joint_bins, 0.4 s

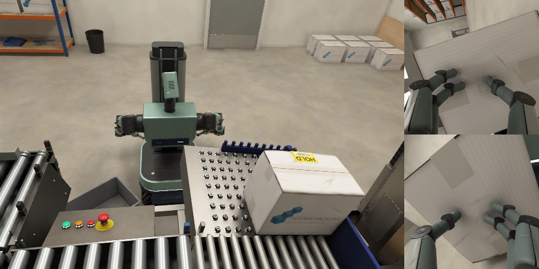R joints -63 14 28 97 -99 -87, -396 -152 185, -3 100 -6, 80 -1 -60, 46, tips 0 -27 143, 12 44 146, -12 29 145. L joints -63 20 31 -89 99 -47, -412 216 189, -21 -98 -4, 26 -1 -97, 41, tips 0 33 144, 12 -33 146, -12 -18 141. Torso joints 58. Camera 1452 -63 1613, -77 15 -62, 14 99 7

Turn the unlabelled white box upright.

132 126 131 137 143 102 103 128 128 128 128 128 128 128 128 128 134 130 142 124 116 115 103 128 128 128 128 128 128 128 128 128 128
